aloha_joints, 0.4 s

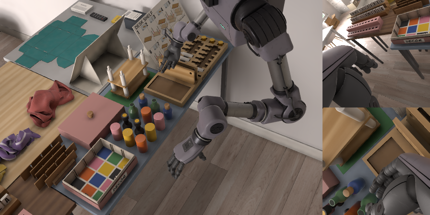R joints -54 28 111 32 -19 131, 201 -351 180, 75 58 -33, -4 -45 -89, 17, tips 15 31 124, 22 63 125, 5 62 125, -11 40 66, -27 37 59. L joints -22 12 136 8 -81 0, 333 301 322, -6 7 -100, -99 13 7, 96, tips 15 12 123, 26 -105 124, 5 -106 125, -16 -106 122, -40 -102 103. Torso joints 725. Base. Camera 564 931 1377, -17 -65 -75, -93 35 -9
[-0.381, 0.215, 2.378, 0.145, -1.406, 0.008, 1.00, 0.015, 0.012, 0.123, 0.026, -0.105, 0.124, 0.005, -0.106, 0.125, -0.016, -0.106, 0.122, -0.040, -0.102, 0.103, -0.943, 0.481, 1.934, 0.560, -0.326, 2.284, 0.18, 0.015, 0.031, 0.124, 0.022, 0.063, 0.125, 0.005, 0.062, 0.125, -0.011, 0.040, 0.066, -0.027, 0.037, 0.059, 0.725, 0.000, 0.000, 0.000]

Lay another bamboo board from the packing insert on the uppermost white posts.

[-0.381, 0.216, 2.378, 0.145, -1.406, 0.009, 1.00, 0.015, 0.012, 0.123, 0.026, -0.105, 0.124, 0.005, -0.106, 0.125, -0.016, -0.106, 0.122, -0.040, -0.102, 0.103, -0.998, 0.565, 2.164, 0.287, -0.962, 2.690, 0.18, 0.015, 0.030, 0.124, 0.022, 0.063, 0.125, 0.005, 0.063, 0.125, -0.011, 0.040, 0.066, -0.027, 0.038, 0.059, 0.725, 0.000, 0.000, 0.001]
